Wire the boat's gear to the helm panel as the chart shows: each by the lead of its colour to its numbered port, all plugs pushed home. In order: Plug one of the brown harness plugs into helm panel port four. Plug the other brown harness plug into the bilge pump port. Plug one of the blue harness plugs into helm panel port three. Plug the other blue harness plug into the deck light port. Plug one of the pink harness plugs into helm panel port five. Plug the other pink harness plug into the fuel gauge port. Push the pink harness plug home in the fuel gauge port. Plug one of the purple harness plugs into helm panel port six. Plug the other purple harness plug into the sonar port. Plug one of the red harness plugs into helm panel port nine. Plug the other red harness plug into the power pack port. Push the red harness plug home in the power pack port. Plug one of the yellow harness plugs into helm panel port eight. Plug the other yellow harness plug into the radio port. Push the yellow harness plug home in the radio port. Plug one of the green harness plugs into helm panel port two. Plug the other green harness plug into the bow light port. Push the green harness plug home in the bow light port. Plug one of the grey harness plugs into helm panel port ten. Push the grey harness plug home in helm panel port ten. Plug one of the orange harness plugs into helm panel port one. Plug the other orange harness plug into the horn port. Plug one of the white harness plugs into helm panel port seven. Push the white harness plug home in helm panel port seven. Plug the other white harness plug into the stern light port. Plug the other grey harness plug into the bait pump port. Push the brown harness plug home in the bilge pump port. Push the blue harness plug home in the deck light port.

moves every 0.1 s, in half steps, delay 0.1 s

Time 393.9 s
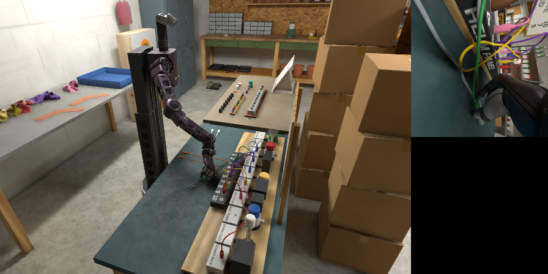C530 R496708504446575462557500418005t512526604i513552605m506537562r492534555l482533550e455638568

Rt500504500
Rt501505499i501494499
Rt501513496i502487495m500500498r500500498l500500499
Rt502519493i503481492m500500497l501500498
Rt502519493i503481492r500500497
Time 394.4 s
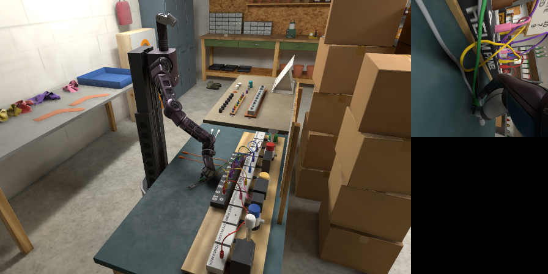C530 R496708504446575462557499418002t512528605i513550606m506537561r492534554l482533549e456639568

R498500503m500500497l501500498
Rr500500498l500500498
Rm500500497r500500498l500500498
R498498503r500500498l500500498
R498486503e497488490
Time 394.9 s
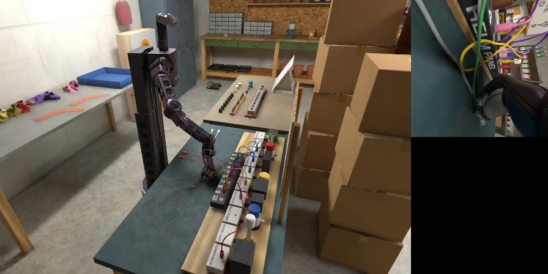C530 R496708504446575462557500418002t512529604i513550606m506537556r492534551l482533546e455638568

R498472503m500500498r500500498l500501498e491478481
R499460502t502513496i502486495m500500498r500500498
R499460502t502509498i502490497m500500498r500501498
R499472502i502490497l500501499
hold
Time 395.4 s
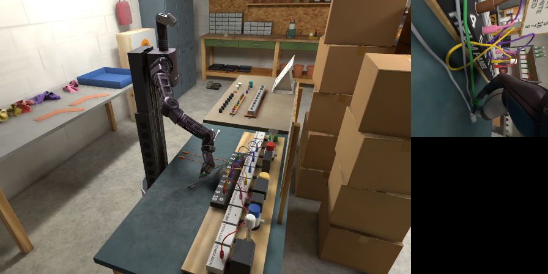C530 R496701504446575462557500418002t512528605i514550606m506537554r492534548l482534544e452633563

Rt501510497r500501500
hold
R500496503
R500480503
R503460507
R514440518503502495500
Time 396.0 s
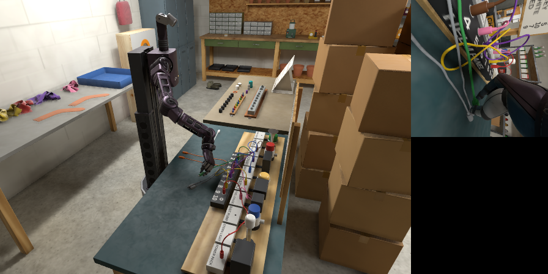C530 R496697505446575462557500418002t512528605i514550606m506537554r492535548l482535543e450631562

R528430533508502489500
R548440554514502480500t501511496i501488496
R563456570517502476500t502513496i502487496r499501499
R574472579519502474500t502515495i502485494
R575482581520502472500t502516495i502483494
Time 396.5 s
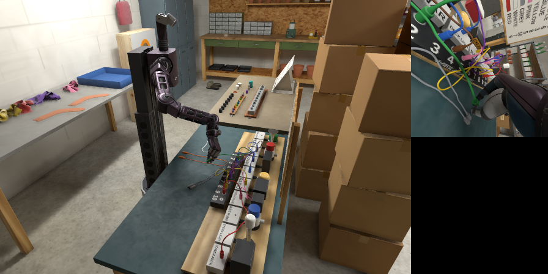C530 R509685519460587473556500417002t512528605i514550606m506537554r491536548l482535543e449626560

R575484578521502471500t502514495i502485494m500501499
R574486579523502467500t502510497i502491497
R570486577522502466500
R569488576522502466500m500499501e520508510
R567488572520502468500t501510497
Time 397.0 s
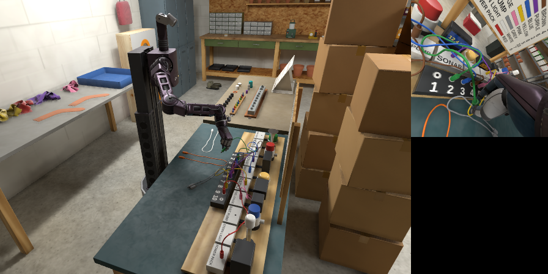C530 R529682538486599491554500416003t513528605i514550606m506538553r491536548l482535543e455629562

R567488572523502467500
R565488571522502466500
R564490572522502466500t501511497i501489497
R565490574522502466500t501510497i501490497
R565490574522502466500t501511497i501489496
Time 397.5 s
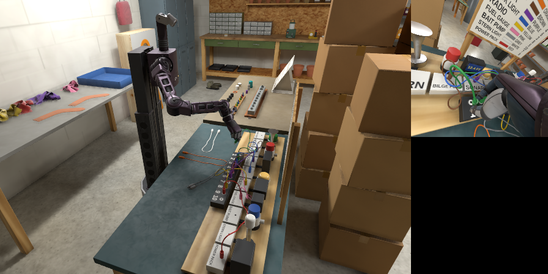C530 R547679557515598510553501415002t512528605i513550606m506537554r491536548l482535543e460634567

R567490572519502467500t502512496i502488495
R567490575520500465500t502514496i502486495m500501499
R569490576520502465500t502516495i502485495
R570490577520502468500t502518494i503483494e534526539
R572490581520502468500t502519493i503481492e539524545
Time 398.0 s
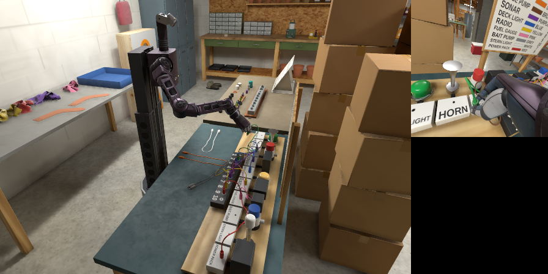C530 R566677576542587526551501414002t512529605i513550606m506538553r491536548l482535543e468641576

R572492581518502468500
R572502581516502470500
R569516576514502473500t508516494i493483492
R555536561512502477500t507513495i491488494
R539552545510502483500
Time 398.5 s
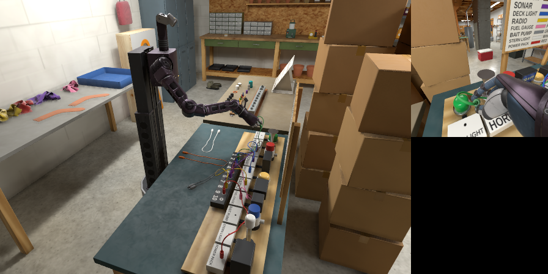C530 R585679595562569537550501414000t505532603i515549606m506538553r491536548l482535543e478648592

R520556527504500491500i502482492
R510546514
R503528507t506517494
R500512503t504513496i503486495r500500499
Rt503508498i502490497
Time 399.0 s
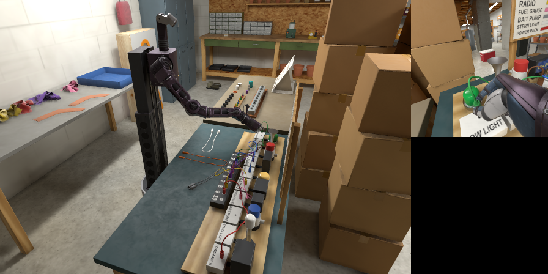C530 R588689599565566538550501414001t507530604i514549606m506538553r491536547l482535543e481651599

Rt503509498
Ri500491497m500499501r500500501
hold
hold
R500502503506500502500
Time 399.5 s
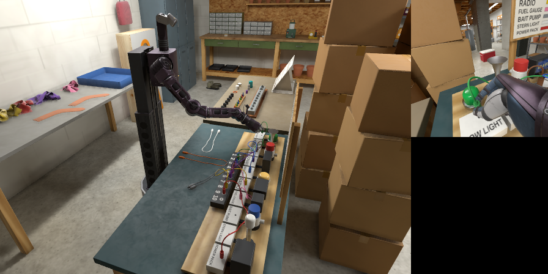C530 R588689599565566538550500414001t506528604i513549606m506537554r491536548l482535543e481651599

R502504504511500505500
R502504504514500508500
R500506503516500509500
R500506503513500506500
R499508502509500504500
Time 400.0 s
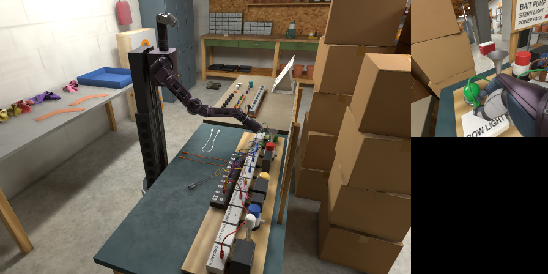C530 R589690600561565546550513414001t506528604i513549606m506537554r491536548l482535543e484648599

R499510502
R499510502
R499508502
R499508502
hold
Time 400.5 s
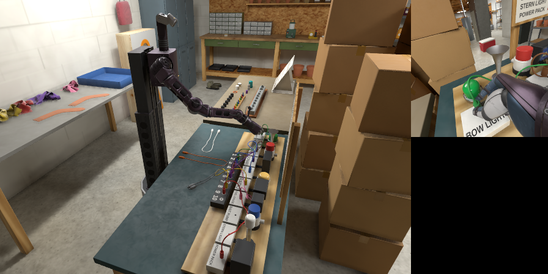C530 R589693600561564547550515415002t507528605i513549606m506537554r491536548l482535543e485648600

Rt502513496i502489496
Rt501514495i502487495r500500499
Rt501516495i502486495m500501499
Rt501520493i503483493
R499506502t502523490i504479490
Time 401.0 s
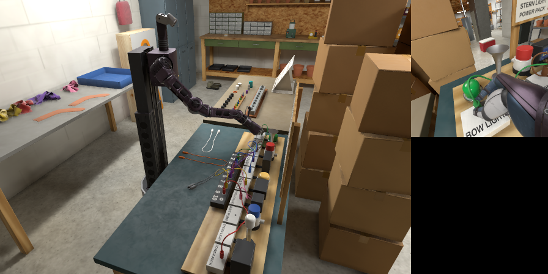C530 R589693600561564547550515415001t506529604i515548606m506538553r491536547l482535543e485648600

R499512502i502480491
R499514502t502521492i500482492
R500518500i501481491
R499522502
R499524502
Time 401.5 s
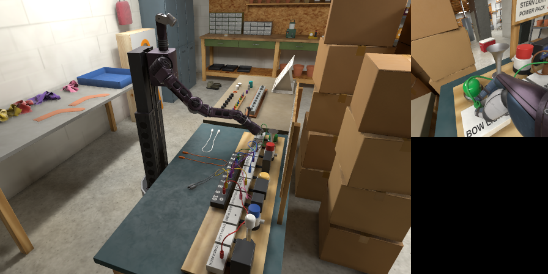C530 R589694600561564547550515415000t502529603i516543604m506538553r491536547l482535543e485648602

R498520503i500487494
R499520502
Rt512521493i500484492
hold
R497510498
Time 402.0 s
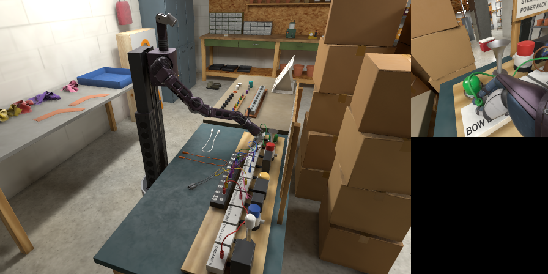C530 R589696601561564547550515415000t504532603i516541604m506538553r491536547l482535543e486648603

hold
R494510498t507515494i502490495
R493504495t502505499i501497499
R493498493t500499500i501501500
R492498494t500498500i500504500
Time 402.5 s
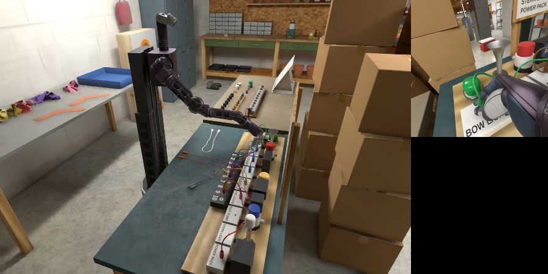C530 R589695600561564547550515415000t505529604i515542603m506538553r491536547l482535543e485648602

Rt500496500i500505500
Rt503489500i498516501m500499504r500500501l500500501
Rt505490500i497518501m500498506r500498505l500498504
R496500499t506494501i497518501m499498506r500499504l500499503
Ri498507501m499500505
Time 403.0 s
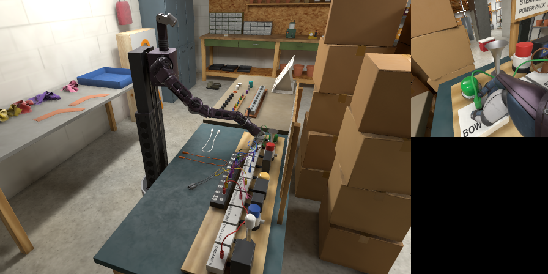C530 R589696599561564547550516415016t510519604i513561605m506536558r491534551l482533546e485648601

Ri500499501m500501504r500500502l501499503
Rt501500500
hold
Rt501500500i500498500r500500502l500500502
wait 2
R497496500495500497500r500500501
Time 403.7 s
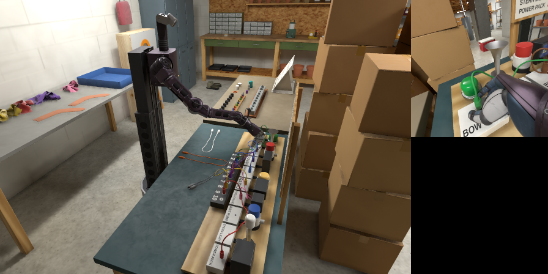C530 R589696599561564547550515415016t512519605i513559606m506537562r491534555l482533550e485648601

R496492499491500496500e491504491
R493490500487500494500
R493490500489500492500
R494494498490500493500
R496494499493500495500
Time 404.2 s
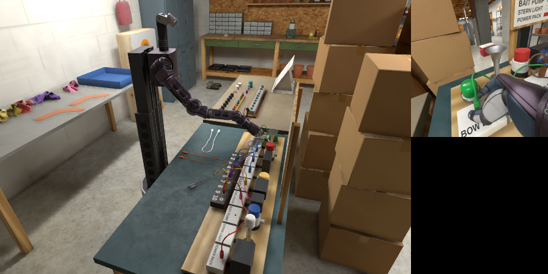C530 R588694599564565542550506414016t512519605i513559606m506537562r491534555l482533550e482651600

hold
R499496502498500499500
hold
Rt500506500i500494500
hold
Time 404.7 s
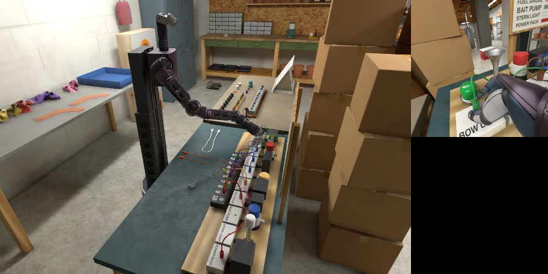C530 R588694598564565540550503414014t513520605i513558606m506537562r491534555l482533550e481651600

Rt500506500i500494500
Rt500505500i501494500
Rt500505500i501494500
Rt500505500i501494500
Rt500504499i500496499
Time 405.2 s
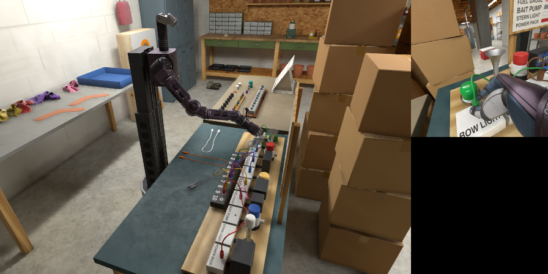C530 R588693598565565540550503414004t513527605i513551606m506537562r491534555l482533550e481651600

Rt501510496i502490496m500500499r500500499l501500499
Rt502516494i503484493m500500497r500500497l501500498
Rt502517494i503483493
Rt501517494m500500497l501500498
Rt502517494m500500497r500500498l501500498
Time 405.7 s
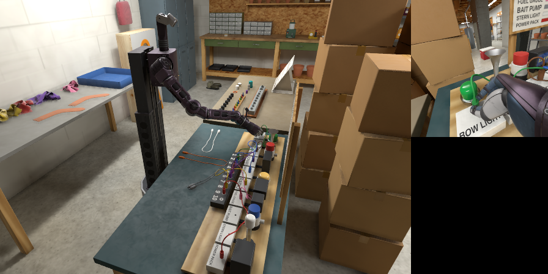C530 R588694599564565540550503414002t513528604i514549605m506537559r492534553l483533548e481651600

Rr500500498
Rm500500497r500500498l500500498
hold
Rm500500498r500500498l500500498
Rm500500498r500500498
R498500503t503523491i503478490m500500498r500501498l500501499
R499504504t504525489i504476488m500501498l500501499
R501508506r500501499
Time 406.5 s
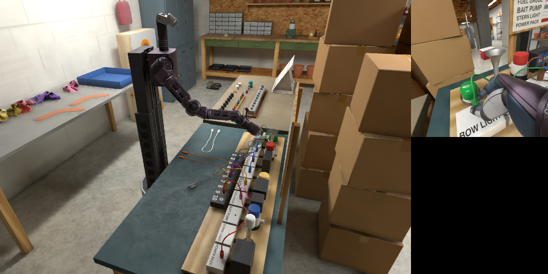C530 R588694599565565540550503414002t513528604i514549605m506537554r492534549l482533544e481651600

R501512506r500501499l500501499
R499516504
R498518506
R497518508
R497520508
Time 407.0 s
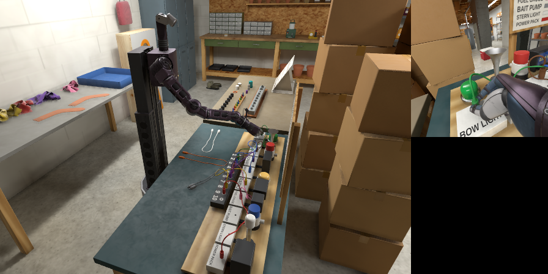C530 R588695599565564540550503414002t515529604i514549605m506538553r492536548l482534543e482651602

hold
hold
hold
R498504503t500519492i503480491
R499498502t500508498i501492498
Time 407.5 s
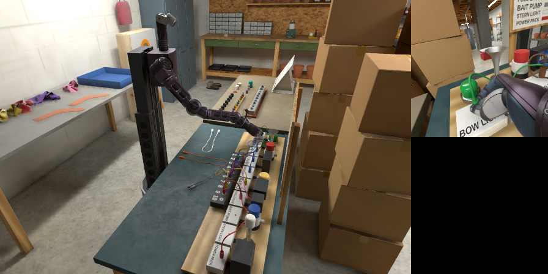C530 R588696599565564540550503414002t515529604i514549605m506538553r492536548l482534543e482651602

R500498500t500499500i499501500
Rt500497500i499503500
Rt500496500i499505500
Rt499492499i499509499m500500503r500499503l500500502
Rt499493500m500500505l500499503
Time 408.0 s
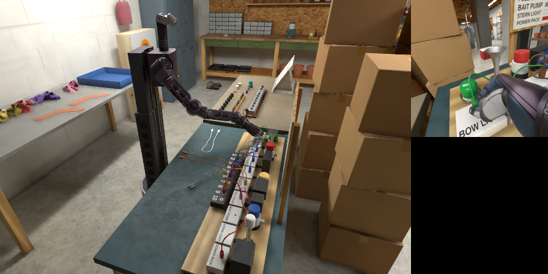C530 R588696599565565540550503414008t514525605i514554606m506538553r492535548l482534543e482651602

Rt499496500i499504500l501498503
R496494502t499497500i500502500m499500505r500498503l500499504
R486484495m499499504r500498503
R474472484i500501500m500500502
R462458478m500500501r500500502l501500501
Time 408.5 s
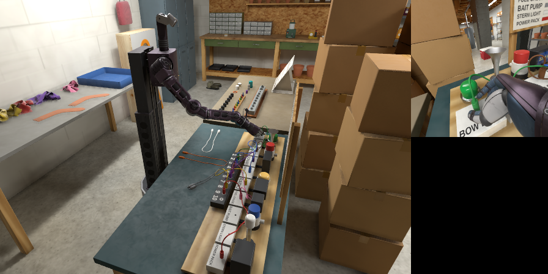C530 R587694598565565540550503414018t513518604i513560605m505537560r492533553l482533548e479652598

R457450474m500500501l501500501
R456444469498500503500e456488437
R455444463495498507500r500501501l500500501
R446458449491496513500m500500501
R434478434487496522500
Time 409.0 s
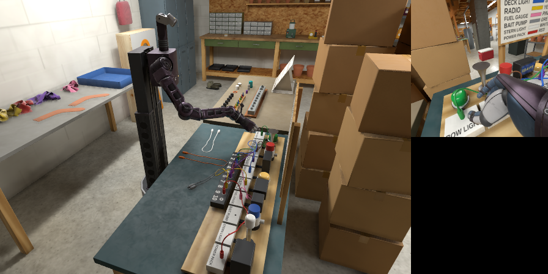C530 R576681589562568539550503414018t513518604i513561605m505537561r492533555l482533550e468649583

R426492425483496527500
R426500425481494530500m500499501
R427504426480494532500
R429504427478494534500e468452452
R433504432478494534500e472454460
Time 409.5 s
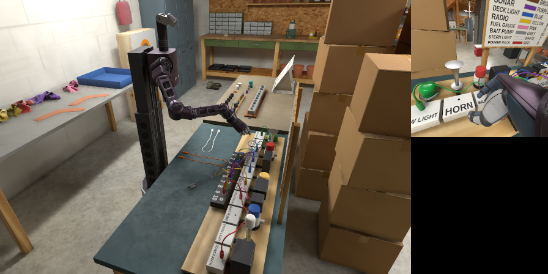C530 R557681570542586529553502415018t513518604i513561605m505536562r492534555l482533550e457639569

R434502434477494533500e473458466
R436502438478496531500
R438502439478496531500
R440502440477496533500
R441504441477494533500
